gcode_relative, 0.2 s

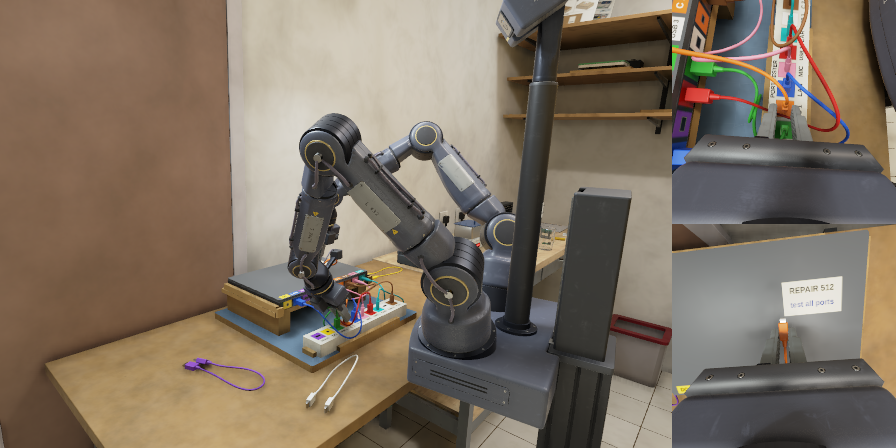R 574 -42 155, 26 -5 -97, -17 -99 0, 12. L 374 108 80, -10 -60 -79, -99 17 0, 20. Base. Camera -185 984 543, 54 -81 -21, -83 -56 2

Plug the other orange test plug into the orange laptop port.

T1 G91 G1 X-2.2 Y0.4 Z0.4 A0.0 B0.0 C0.0 S0.0
